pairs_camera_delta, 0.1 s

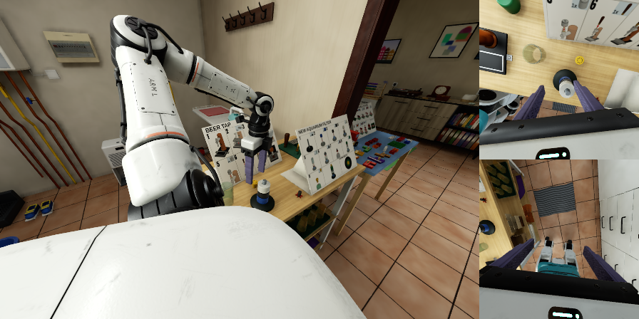R 283 116 97, 0 85 53, 23 52 -82, 128. L 60 56 603, 0 84 54, 59 -43 68, 75. Base. Head 77 32. Camera 523, 0 -85 -53

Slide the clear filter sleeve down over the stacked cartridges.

R: position x=+0 y=+0 z=+0 rotation rx=+0.0 ry=+0.0 rz=-0.1 | L: position x=-49 y=+4 z=+4 rotation rx=-0.2 ry=-0.1 rz=+0.1 grip=+5 | base forward=+0 left=+0 turn_left=+0.0
